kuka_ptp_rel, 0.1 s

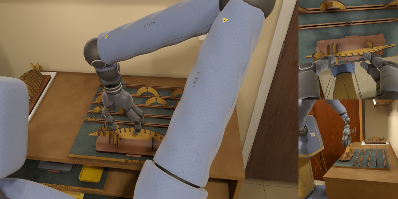R joints 131 22 -119 126 -66 25 -73, 581 -77 134, 1 -12 -99, -16 -98 11, 77, tips 0 -49 177, 15 52 178, -15 48 178. Torso joints 587. Base. Camera -147 -307 905, 75 14 -65, 14 -99 -4

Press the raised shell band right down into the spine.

PTP_REL {A1 0.71, A2 0.87, A3 0.72, A4 0.12, A5 0.13, A6 0.31, A7 0.02}
GRIP(76.3)
SET_thumb({thumb_x 0.0, thumb_y -1.2, thumb_z -0.3})
SET_index({index_x 0.0, index_y -0.9, index_z 0.1})
